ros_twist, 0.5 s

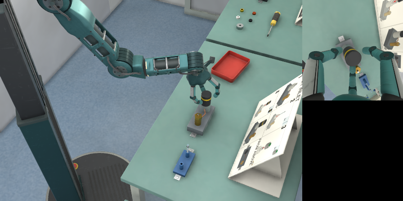R 560 -116 120, 28 -19 -94, -9 -98 17, 59, tips 0 -38 152, 32 19 152, -32 19 152. Base. Camera 85 -1066 1272, 16 65 -75, 95 -30 -5

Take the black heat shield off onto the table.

twist: {linear: {x: 0.001, y: 0.000, z: -0.011}, angular: {x: 0.00, y: 0.00, z: 0.00}}
gripper: {position: 0.060}
thumb: {thumb_x: 0.000, thumb_y: 0.000, thumb_z: 0.000}
index: {index_x: 0.000, index_y: 0.000, index_z: 0.000}
middle: {middle_x: 0.000, middle_y: 0.000, middle_z: 0.000}
cmd_vel: {linear: {x: 0.000, y: 0.000}, angular: {z: 0.000}}
